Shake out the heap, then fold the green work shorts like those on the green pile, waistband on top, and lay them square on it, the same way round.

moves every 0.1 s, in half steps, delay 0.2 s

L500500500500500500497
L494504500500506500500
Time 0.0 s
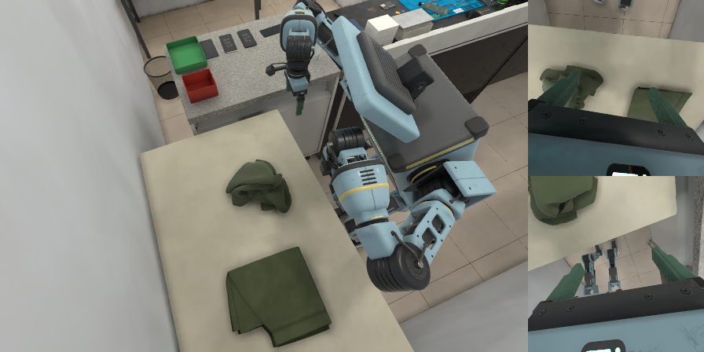C561 R522688429500600501475499597110e533650503 L548697350500600500526500403110e569656278

L486512499500514500496
L476520497500520500500
L468528497500528500496
L464530497500532500500
L462530497500532500496
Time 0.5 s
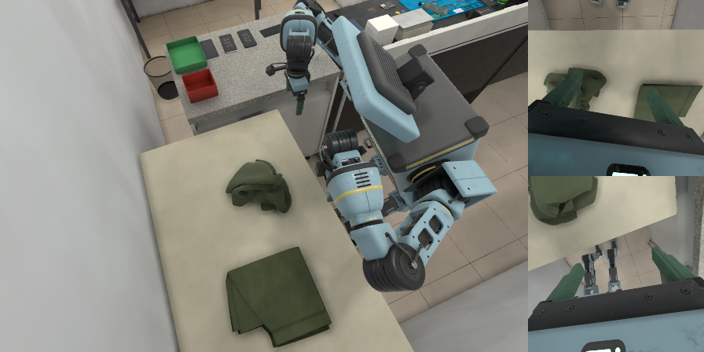C561 R522688429500600501475499597110e533650503 L545699349500600500516500401103e568658278

L464528497500530500500
L464528497500532502495
L464530495500532502500
L464530495500532500496
L462530497500532500500
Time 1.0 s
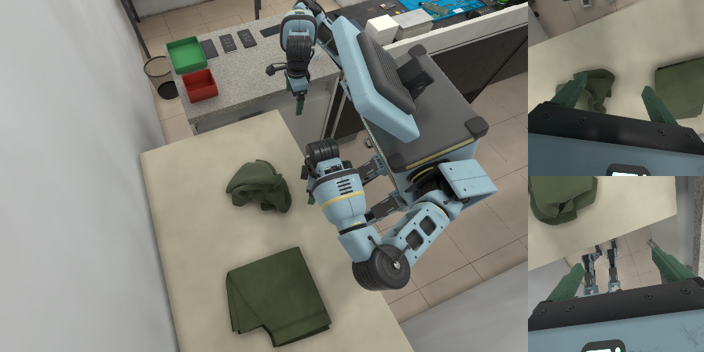C561 R522688429500600501475499597110e533650503 L534708348500600500482500402090e564666279

L464530497500532502496
L464528497500532502500e492512506
L464528497500530500495
L464528497500530500500
L462530497500532502496
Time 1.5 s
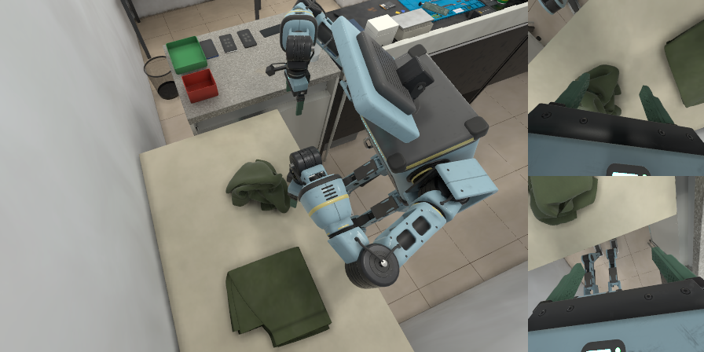C561 R522688429500600501475499597110e533650503 L524716347500600500453500412077e561672281

L462530497500532502500
L464530497500532500496
L464530497500532500500
L464530497500532502495
L464530495500532502500
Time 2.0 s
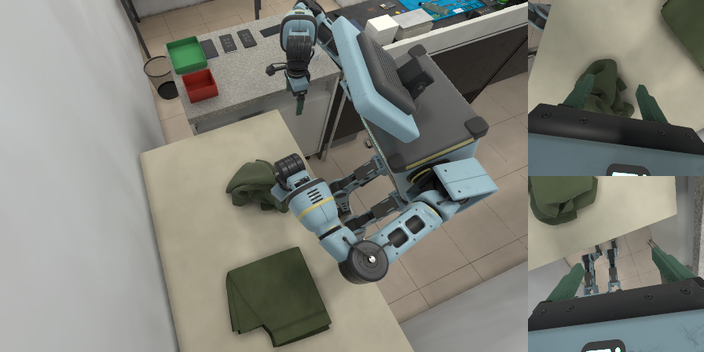C561 R522688429500600501475499597110e533650503 L514725347501600500429500430069e558677284

L464528497500532500496
L464528497500532500500
L464528497500530502497
L466528497500528502500
L470526497500526500500e491506516
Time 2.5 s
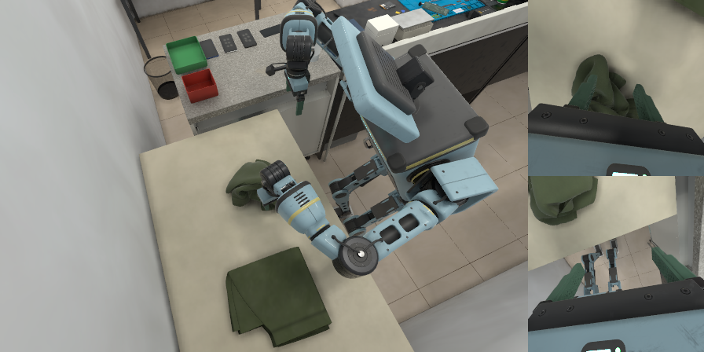C561 R522688429500600501475499597110e533650503 L503733346501600500411500455057e554682289

L476520497500522500500
L482514499500516502500
L490510498500510502500
L496502500500504500497
L500500500500500500497
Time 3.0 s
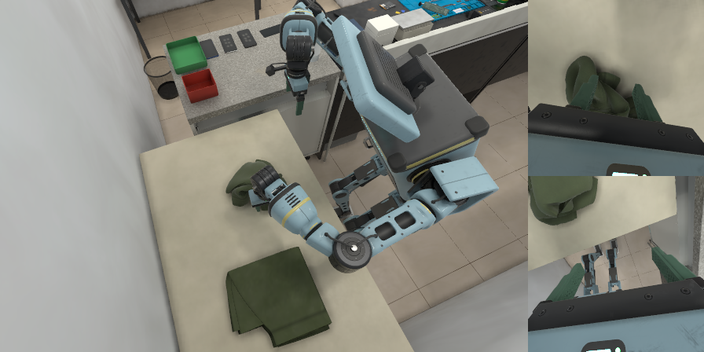C561 R522688429500600501475499597110e533650503 L497738345500600500403500474057e552684292

hold
L500500500
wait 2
L496510508
L495522516500500500497
L493534520
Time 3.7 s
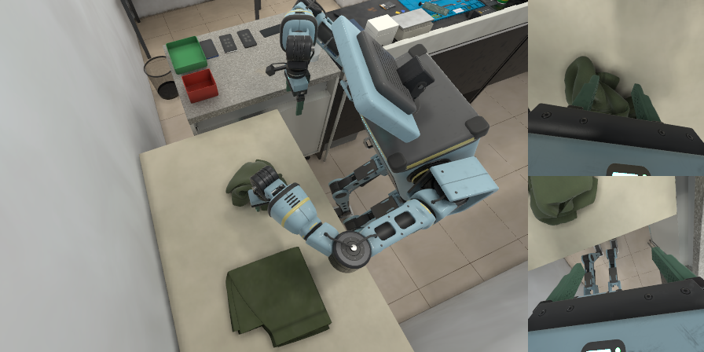C561 R522688429500600501475499597110e533650503 L496739345500600500403500475054e552685293

L491538520500500500497
L493544522
L495544518
L495544514
L496546512
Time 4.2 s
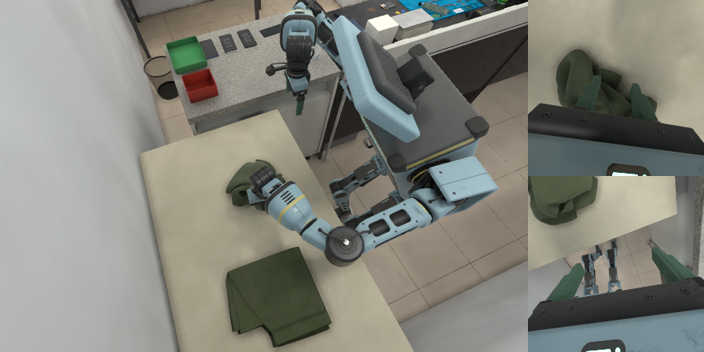C561 R522688429500600501475499597110e533650503 L495748350501600500403500475048e550690298

L498542508e498516508
L498536506e498514508
L498528504e500512504
L500524502
L502522500
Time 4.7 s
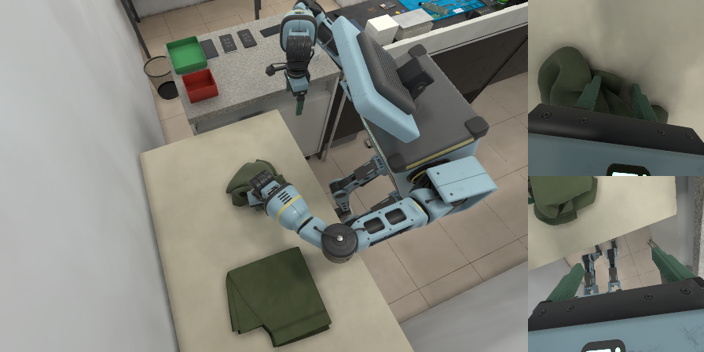C561 R522688429500600501475499597110e533650503 L493759353500600500403500475048e549695301

L502522500
hold
hold
L502510500
L502500498
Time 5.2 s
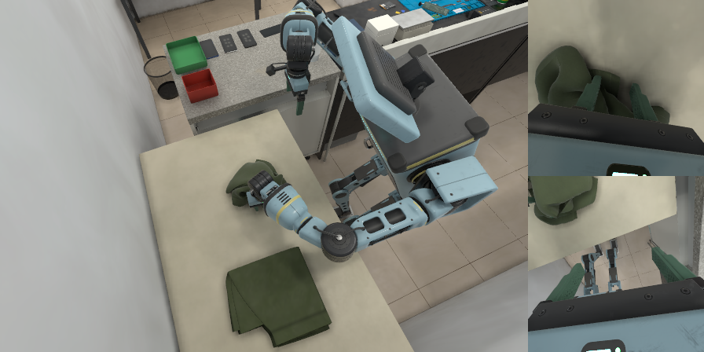C561 R523688429500600501475499597110e533650503 L493760353501600501403501475048e549696302

L502492498
L500482498
L500484494
L498490492
L497496486
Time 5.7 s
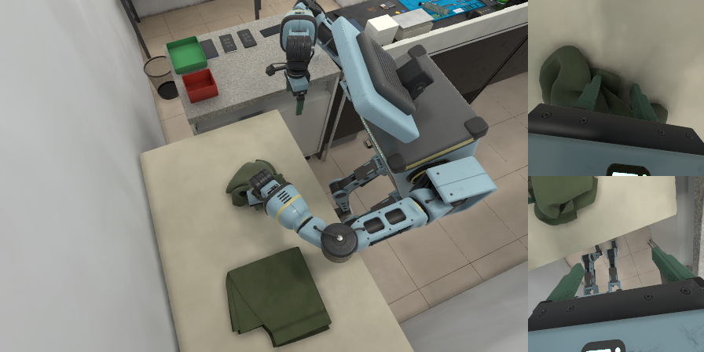C561 R522688429500600501475499597110e533650503 L494757353501600500403501475048e549695301

L497498482
L497500482
L497500486
L498500492
hold
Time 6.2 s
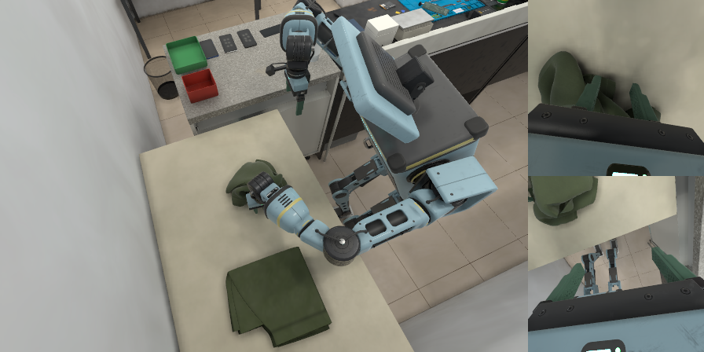C561 R522688429500600501475499597110e533650503 L493756349500600500403500475048e550694299

hold
L500504502
L500510504
L502514506
L502512508
L504510510
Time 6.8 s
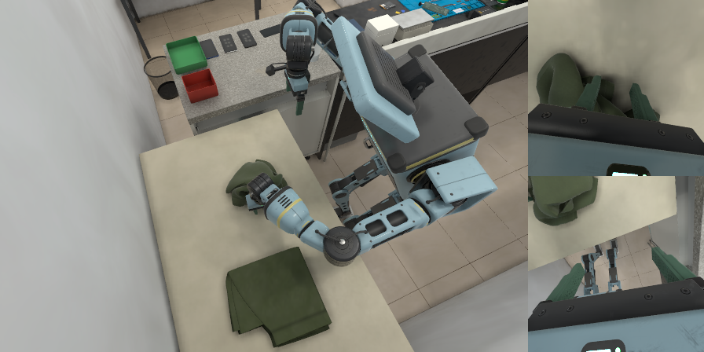C561 R522688429500600501475499597110e533650503 L493757349500600500403500475048e550694299

L504510512
L504510508
L502512504
L500512500
L500510500
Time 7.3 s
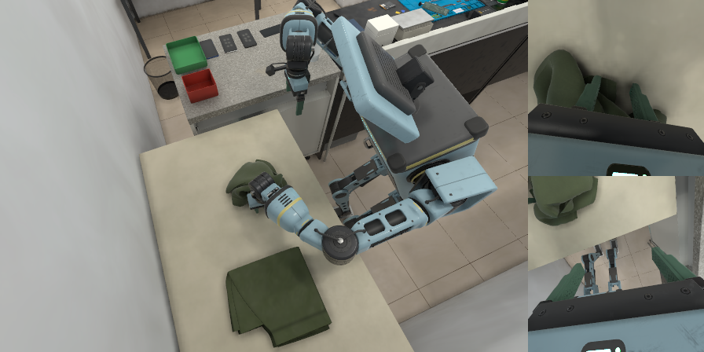C561 R522688429500600501475499597110e533650503 L494760351500600500403500475048e549696300

hold
hold
hold
L500508500500500502491
hold
hold
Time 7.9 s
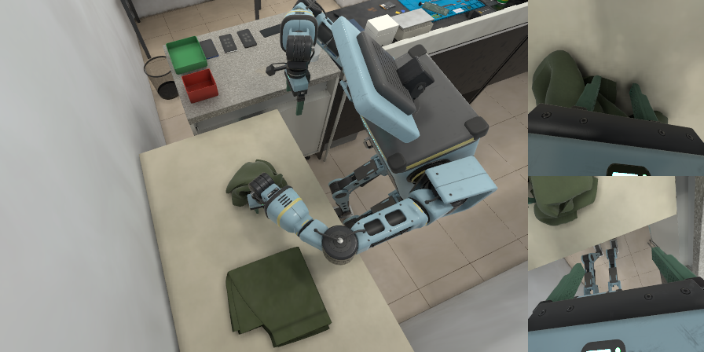C561 R523688429500600501475499597110e533650503 L494761351501600500403501475048e549697300

hold
L500510498498500500492
hold
hold
hold
L500508498500498500492
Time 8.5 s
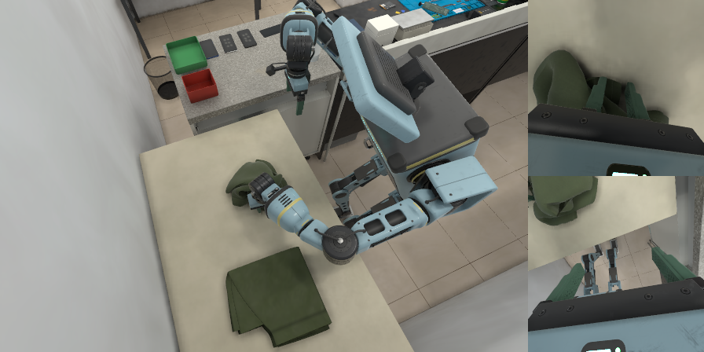C561 R523688429500600501475499597110e533650503 L494761351500600500403500476031e549697300

hold
hold
L498508498498500502497
hold
hold
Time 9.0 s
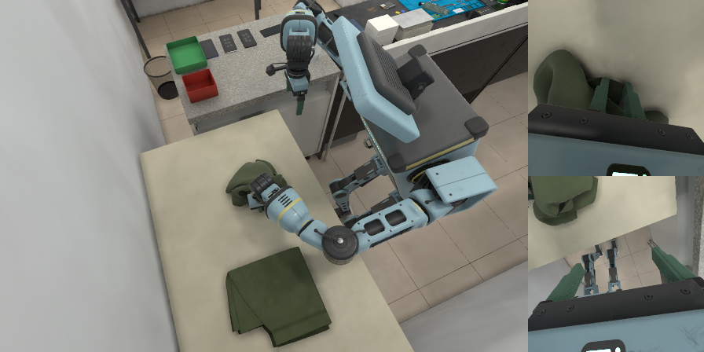C561 R523688429500600501475499597110e533650503 L494761352501600501403501475024e549697300

L500510498500500500494
hold
hold
hold
L498510498498500500493
hold
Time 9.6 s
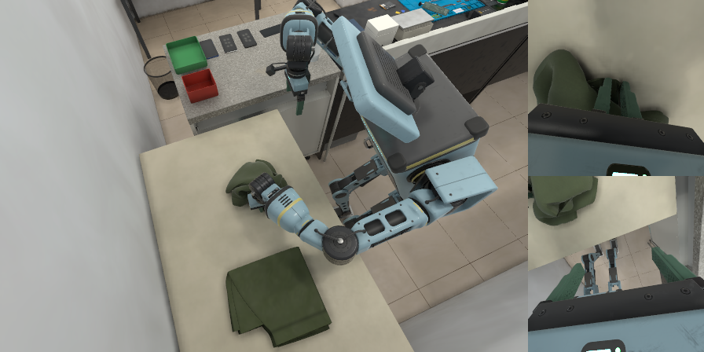C561 R523688429500600501475499597110e533650503 L494761352500600500403500475016e550697300

L500510498
hold
L500510498500500500495
L500510498500500500495
hold
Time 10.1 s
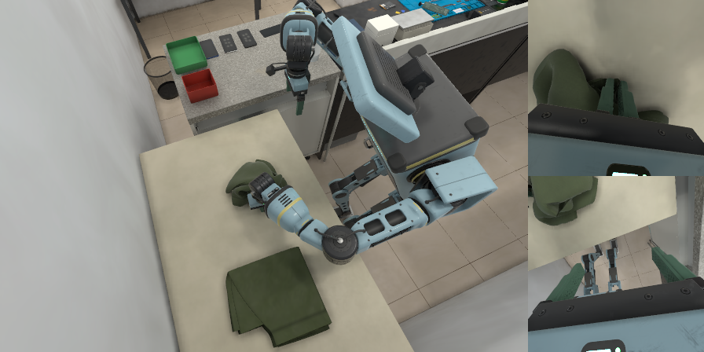C561 R523688429500600501475499597110e533650503 L494761352500600500403500475004e549697300

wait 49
L502492494e500488496
L502474490
L500454490
L500440488
L500434488
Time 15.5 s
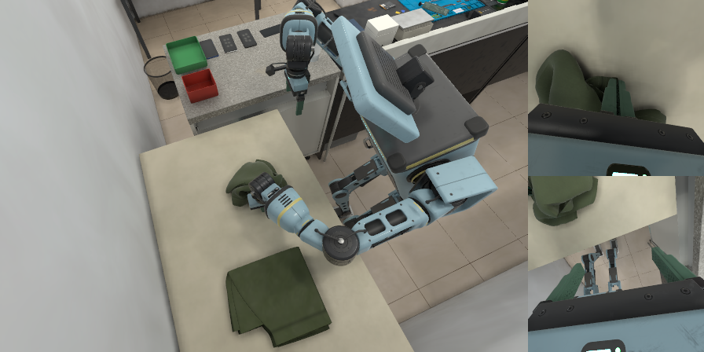C561 R522688429500600501475499597110e533650503 L494758351500600500403500475002e550695299

L500432490
L500434492e502462494
L498436492e502460496
L498434494
L498436494
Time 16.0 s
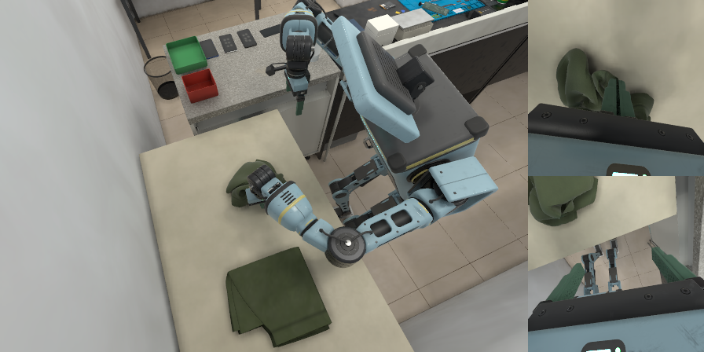C561 R522688429500600501475499597110e533650503 L494741348500600500403500475002e550686296

L498434498
L498434500
L498436500
L498436500
L498436502e498464512
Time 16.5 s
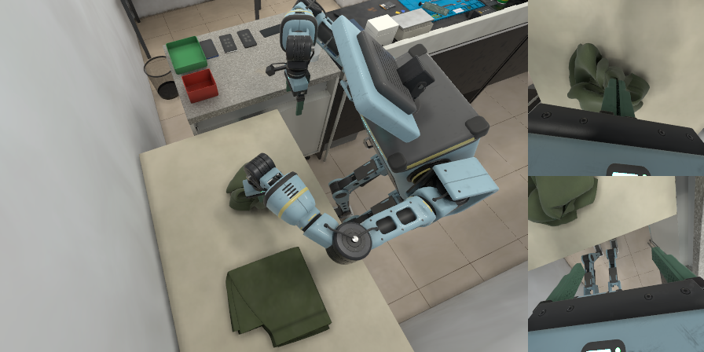C561 R522688429500600501475499597110e533650503 L493724347500600500403500475002e550677297

L496434502e500460512
L498436502e501460516
L498432502e499464518
L498436504e501464520
L496434504e505450522
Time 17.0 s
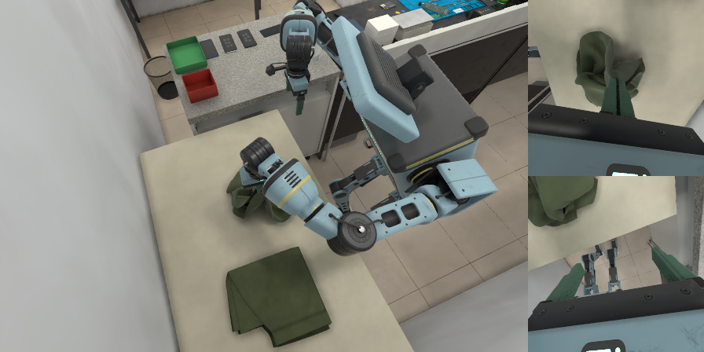C561 R522688429500600501475499597110e533650503 L492704347500600501403500475002e550666300

L498444504498500500500e507454522
L498446506e507458522
L498462506e505468520
L498472504e505472516
L498486502e504484508
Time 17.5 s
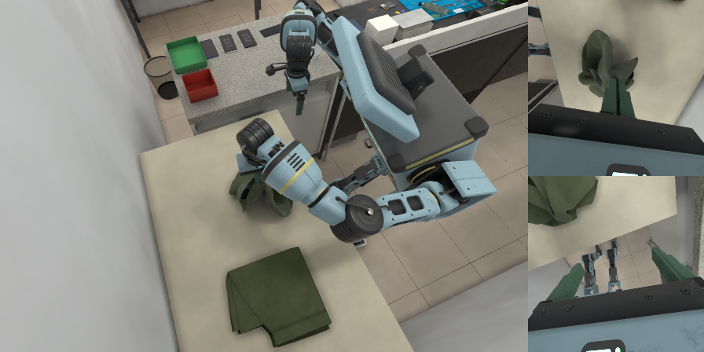C561 R522688429500600501475499597110e533650503 L492687348500600500403500475002e551655306

L500494500
hold
hold
hold
hold
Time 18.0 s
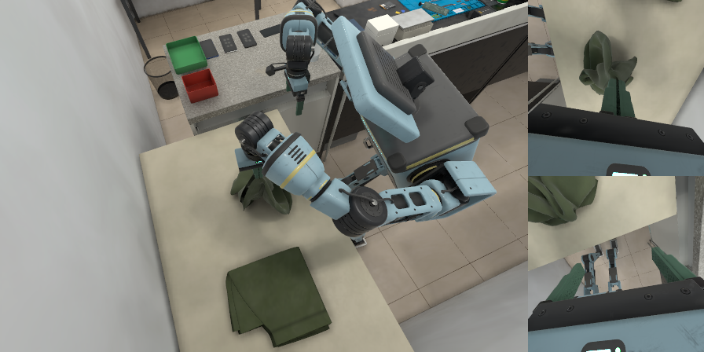C561 R522688429500600501475499597110e533650503 L492684349500600500403500475002e552651308

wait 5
R500496500e494506496 L500496500
R502486500e484516495 L500484500e492508502
R502474500e478516491 L500468500500500502500e490510506
R500460500500500502500e480508489 L500456500e492498510
R502448500e481498485 L502446500e495484516
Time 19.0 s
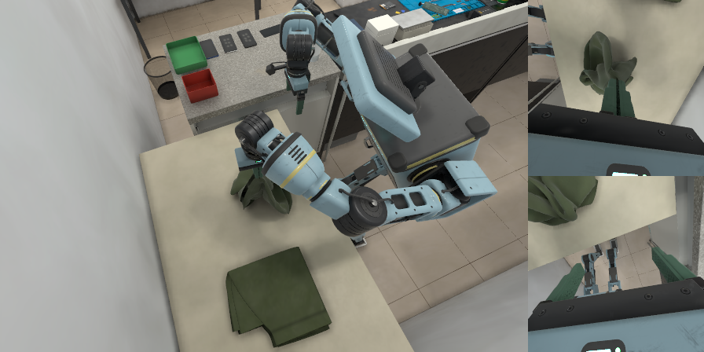C561 R522687429500600501475499597110e532652502 L492683349500600500403500475002e551652308

R502448500e490486488 L502444500e499472516
R500454500500500500500e496478492 L502450502500500502500e503466514
R502460502e498476494 L502456502e504464512
R502458500500500502500e502476492 L502456500e509460516
R502454500e504472492 L502454500e511456520
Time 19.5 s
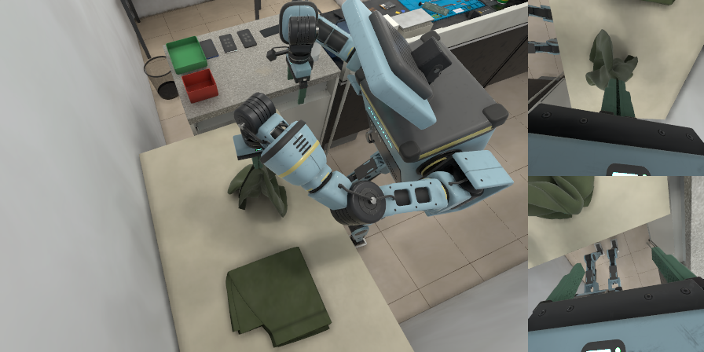C561 R523673429499600500475499597110e528650499 L492668349498600500403498475002e551647312

R502454500e508470494 L502452500498500502500e515452521
R500456500e512466496 L500452500e517452525
R500460500e516464497 L500458502e517456529
R500464500e520464499 L500464502e517460535
R498470500e524466499 L498472500500500498500e520464543
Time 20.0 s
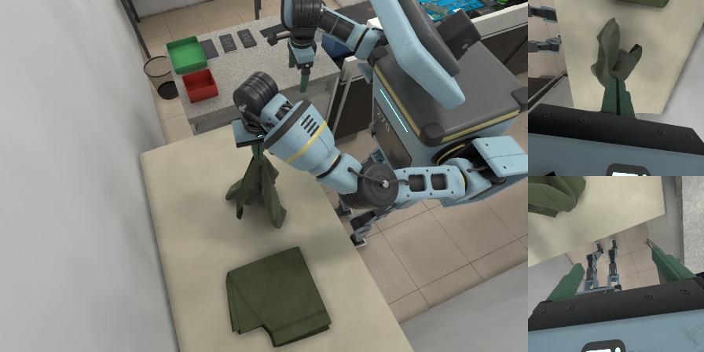C561 R523660429498600500475499597110e530641497 L492655349497600499403497475002e554634317

R498480500500500498500e526468501 L496484500e522466553
R496496498500500496500e520482499 L494502498502500496500e518478549
R494506498 L494512498e507496528
R496508500502500498500
hold
